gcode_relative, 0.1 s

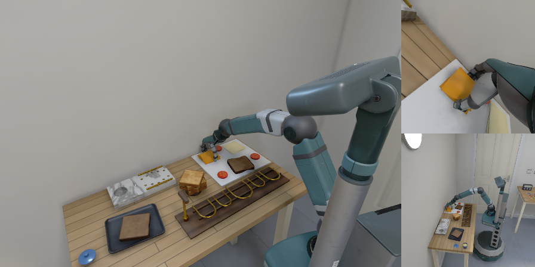R 650 231 23, 3 -2 -100, 93 37 2, 68, tips 16 5 124, 21 88 125, 4 88 125. Camera -306 504 731, 84 -20 -50, -26 -96 -4

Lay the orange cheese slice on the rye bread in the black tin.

G91 G1 X0.0 Y0.0 Z0.0 A0.0 B0.0 C0.0 S62.2
M100 (thumb) 0.0 1.5 -0.1
M100 (index) 0.0 -1.5 0.0
M100 (middle) 0.0 -1.6 0.0
